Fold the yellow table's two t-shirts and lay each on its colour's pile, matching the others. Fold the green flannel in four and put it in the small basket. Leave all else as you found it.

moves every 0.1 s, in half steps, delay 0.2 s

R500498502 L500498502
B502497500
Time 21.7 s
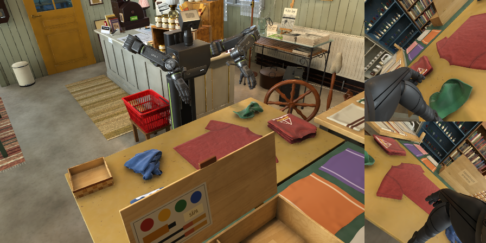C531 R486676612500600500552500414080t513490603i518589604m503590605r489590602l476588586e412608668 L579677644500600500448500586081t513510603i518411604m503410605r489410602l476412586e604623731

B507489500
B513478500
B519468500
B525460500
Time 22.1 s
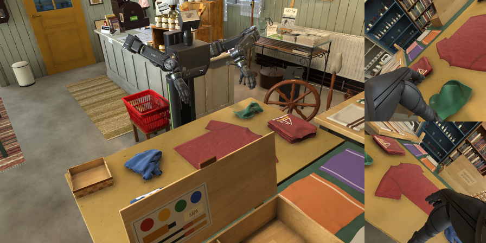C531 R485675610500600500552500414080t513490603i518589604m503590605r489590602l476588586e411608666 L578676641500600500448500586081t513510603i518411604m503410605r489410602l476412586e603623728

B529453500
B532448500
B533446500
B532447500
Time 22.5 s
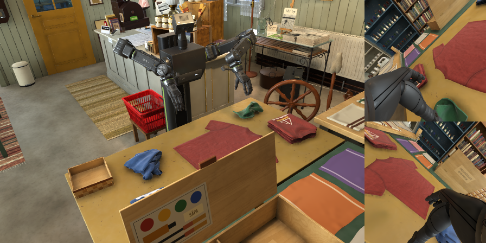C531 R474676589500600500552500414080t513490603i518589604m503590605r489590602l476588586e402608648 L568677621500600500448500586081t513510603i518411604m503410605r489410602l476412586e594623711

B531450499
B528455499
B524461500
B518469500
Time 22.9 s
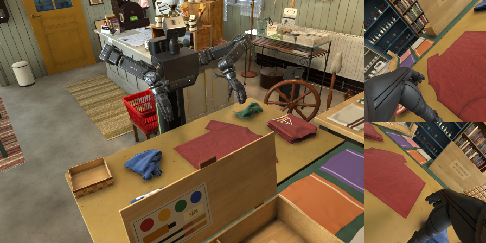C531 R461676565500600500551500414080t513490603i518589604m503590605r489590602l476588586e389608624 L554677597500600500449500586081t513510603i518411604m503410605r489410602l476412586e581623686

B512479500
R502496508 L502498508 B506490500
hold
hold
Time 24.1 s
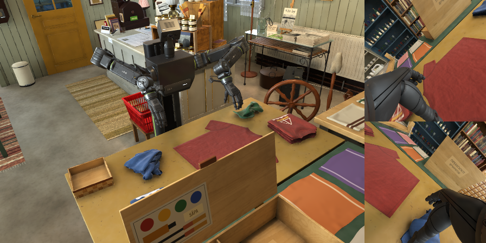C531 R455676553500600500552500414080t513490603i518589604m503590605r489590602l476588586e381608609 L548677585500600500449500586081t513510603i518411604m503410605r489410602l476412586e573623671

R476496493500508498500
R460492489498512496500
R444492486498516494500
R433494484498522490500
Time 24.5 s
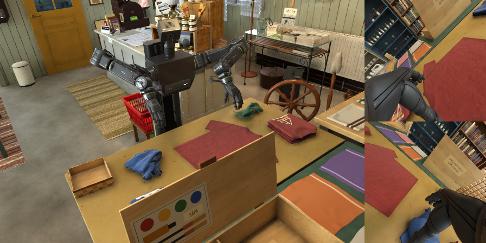C531 R453676552501600500550500413080t513490603i518589604m503590605r489590602l476588586e379609610 L548677585500600500449500586081t513510603i518411604m503410605r489410602l476412586e573623671

R424500485500524488500
R420508487502526486500
R422518491505526484500e445554528
R430530496509526482500e443570524
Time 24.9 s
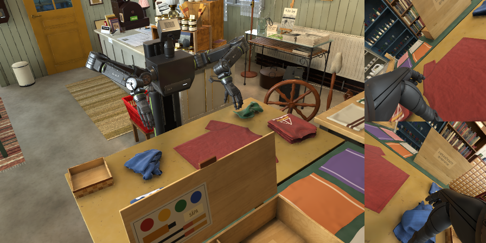C531 R441675549508600499537497407080t513490603i518589604m503590605r489590602l476588586e371614614 L548677585500600500449500586081t513510603i518411604m503410605r489410602l476412586e573623671

R448542502511522478500e445586516
R468554507513518478500e456594505
R496560512515512478500e466606491
R523564517517504479500e481610477
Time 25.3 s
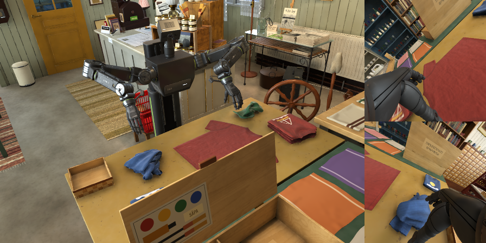C531 R429681548521598502522498403080t513490603i518589604m503590605r489590602l476588586e360626619 L548677585500600500449500586081t513510603i518411604m503410605r489410602l476412586e573623671

R553562520515496480500e497606464
R577556523513490484500e512594450
R597546527510484490500e530578439
R609534530508478496500e542566431
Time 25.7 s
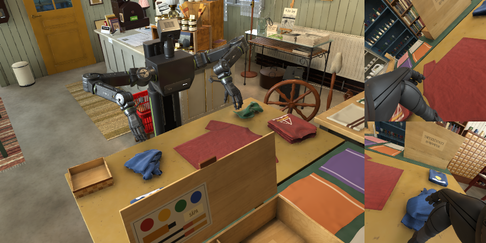C531 R433691550533594510520504402080t513490603i518589604m503590605r489590602l476588586e355644617 L548677585500600500449500586081t513510603i518411604m503410605r489410602l476412586e573623671

R611524532504476500500e552544428 Le498500498
R609512532498474506500e561526426
R603502533492472510500e566500428 Le500500500
R593496531487472516500e568480432 Le500500500
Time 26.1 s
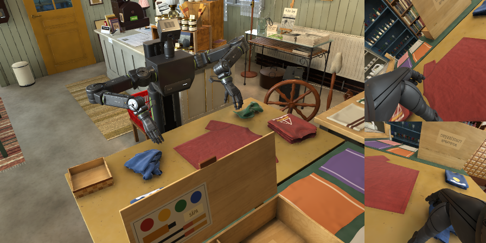C531 R451699555535592519531508405080t513490603i518589604m503590605r489590602l476588586e362656606 L548677585500600500448500586081t513510603i518411604m503410605r489410602l476412586e573623671

R573492524485476520500e564466444 Le500504498
R557488518481480521500e560456454
R544484511481484523500e553452462
R530484505479488521500e549446472
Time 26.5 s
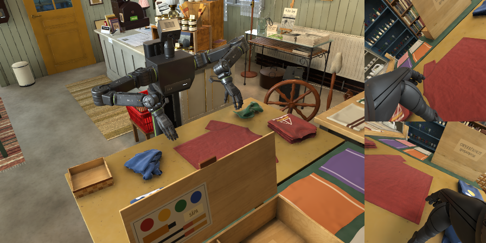C531 R469699560522596518547506412080t513490603i518589604m503590605r489590602l476588586e373655594 L548677585500600500448500586081t513510603i518411604m503410605r489410602l476412586e573623671

R518484501481490521500e543446479
R510484498481492517500e532448489
R504484496485494516500e526458493
R502486496488496512500e522470495
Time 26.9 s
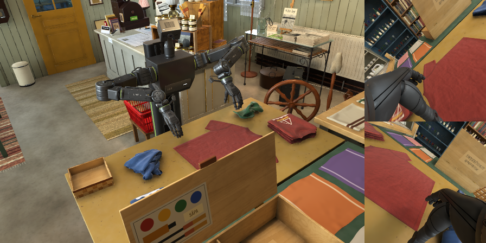C531 R473697560507599507553502415080t513490603i518589604m503590605r489590602l476588586e382645588 L548677585500600500448500586081t513510603i518411604m503410605r489410602l476412586e573623671

R500490498492498508500e514480496
hold
hold
hold
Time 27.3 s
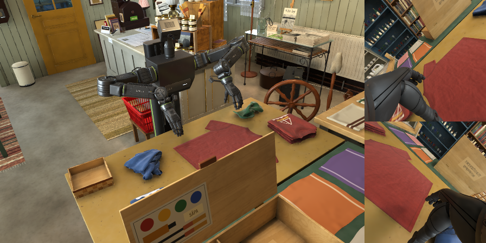C531 R473695559500600500555500417080t513490603i518589604m503590605r489590602l476588586e385639588 L548677585500600500449500586081t513510603i518411604m503410605r489410602l476412586e573623671

hold
hold
R500498504
hold
R500498504
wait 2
R500500502t500504501i500496501m500496500r500496500l500497502 L487504520t500497501i500504501m500504500r500504500l500503502
R502502502t500509501i500491501m500491500r500491500l500493504 L475510535t500491501i500509501m500510500r500510500l500507504
R502506502t500511501i500487501m500488500r500488500l500491504 L464516547500498500500t500488501i500513501m500512500r500512500l500509504
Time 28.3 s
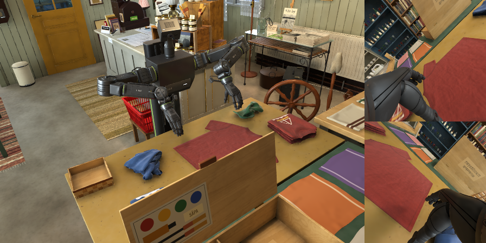C531 R473695559500600500555500417080t513490603i518589604m503590605r489590602l476588586e385639588 L548677585500600500449500586081t513510603i518411604m503410605r489410602l476412586e573623671

R502508502t500513500i500488500m500488500r500488500l501490504 L462520551t500488500i500512500m500512500r500512500l501510504
R500510502t500503500i500501500m500499500r500494500l501495502 L460524555t500494500i500502500m500502500r500506500e500490510
R502514502t500512500i500495500m500497500r500494500l500495501 L458530557500498500500t500489500i500505500m500504500r500506500l500505501e492476510
R502516502t500503500i500498500r500498500 L458538559t500498500i500502500r500502500e490478506
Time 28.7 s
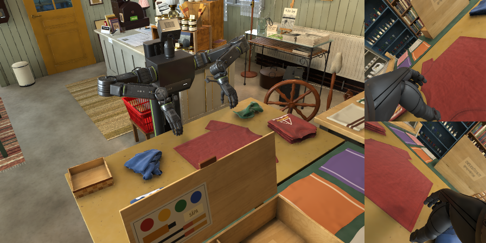C531 R474696559500600500555500417061t513502605i518575606m503577605r490577602l477578590e386639587 L543679591500600500448500585062t513498605i518425606m503423605r490423602l477422590e574623673

R502520500t500503500m500495500r500497500 L458542557500498500500t500498500i500503500m500505500r500503500e492490498
R500524500t500503500i500499500m500499500 L460548555t500488499i500505500r500501500e496502492
R502526500t501519497i500491499m500495499 L460550553502498502500t501474495i500512499m500506499e490498486
R502526500t500499500i500499500m500498500 L464554549502496502500t500503500i500500499m500501500e483492479
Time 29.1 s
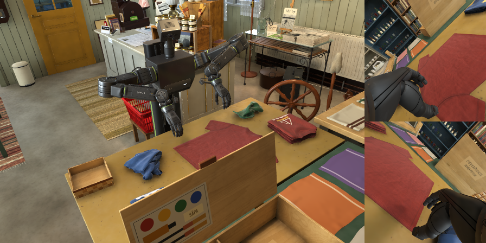C531 R474699559500600500555500417052t513508605i518573606m503574605r490572602l477573592e386640587 L535686601500600499447501585052t513492605i518428606m503427605r490428602l477427591e573620675

R500528500i500501500m500498500 L468554545i500496500e481498473
R500528500 L473558539500498500500
R500528500 L477558533
R502530502 L481558527
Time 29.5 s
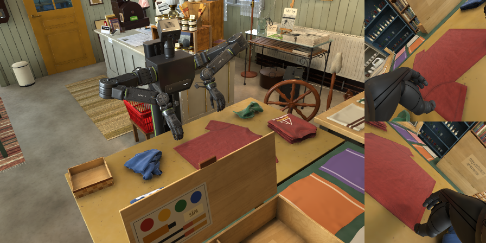C531 R474704559500600500555500417046t513512605i518570606m503571605r490571602l477573591e387642586 L529696610500600500445500584043t513486604i518432605m503430605r490429602l477427591e571619672

R502530502 L483558523
R500530502 L485556520
R500526500498500500500 L487550518e495532472
R500518502 L494534512e493520480
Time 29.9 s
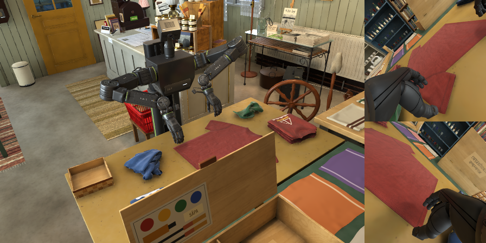C531 R474709558500600500555500417050t513508605i518571606m503571605r490571602l477573591e388644585 L525706615500600500445500584050t513492605i518430605m503430605r490429602l477427591e570624666

hold
L500504504
hold
hold
